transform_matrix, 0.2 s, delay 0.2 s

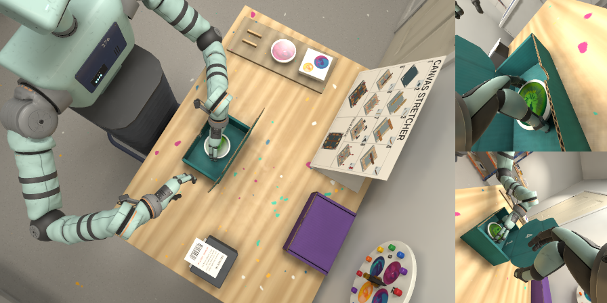R 475 -193 1033, 33 25 -91, 15 94 31, 50, tips 13 8 104, 18 71 105, 3 71 105. L 461 1 870, 4 9 -100, -38 92 6, 81, tips 11 -1 106, 18 -103 96, 3 -104 97. Base. Camera 608 -183 1902, -9 17 -98, 86 50 1
right matrix: -0.931 0.147 0.334 0.475 0.238 0.939 0.247 -0.193 -0.278 0.309 -0.909 1.033; gripper: 0.050; thumb: 0.013 0.008 0.104; index: 0.018 0.071 0.105; middle: 0.003 0.071 0.105
left matrix: -0.925 -0.377 0.044 0.461 -0.372 0.924 0.086 0.001 -0.073 0.063 -0.995 0.870; gripper: 0.081; thumb: 0.011 -0.001 0.106; index: 0.018 -0.103 0.096; middle: 0.003 -0.104 0.097
base: 0.000 0.000 0.000

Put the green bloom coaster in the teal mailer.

right matrix: -0.931 0.148 0.334 0.475 0.237 0.940 0.246 -0.193 -0.278 0.308 -0.910 1.033
left matrix: -0.925 -0.376 0.046 0.460 -0.372 0.924 0.086 0.001 -0.075 0.063 -0.995 0.862; gripper: 0.075; thumb: 0.011 -0.011 0.107; index: 0.018 -0.099 0.098; middle: 0.003 -0.099 0.099
